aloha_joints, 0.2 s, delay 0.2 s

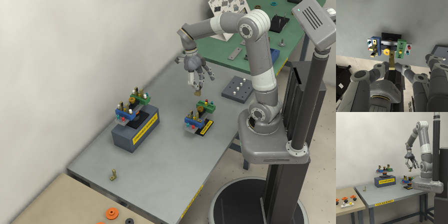R joints 38 9 -5 114 -22 88 49, 347 -240 252, -18 23 -96, -49 -86 -11, 10, tips 0 -18 175, 30 96 176, 0 15 178, -30 95 176. Torso joints 784. Base. Camera 386 1240 1494, 6 -72 -69, -100 -3 -6
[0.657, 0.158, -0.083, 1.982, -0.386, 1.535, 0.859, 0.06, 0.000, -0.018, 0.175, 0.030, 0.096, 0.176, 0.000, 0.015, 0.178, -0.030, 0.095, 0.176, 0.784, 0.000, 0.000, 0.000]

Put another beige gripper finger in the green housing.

[0.747, 0.237, -0.063, 2.054, -0.333, 1.345, 0.874, 0.00, 0.000, -0.002, 0.168, 0.030, 0.096, 0.176, 0.000, -0.011, 0.165, -0.030, 0.096, 0.176, 0.783, 0.000, 0.000, 0.001]
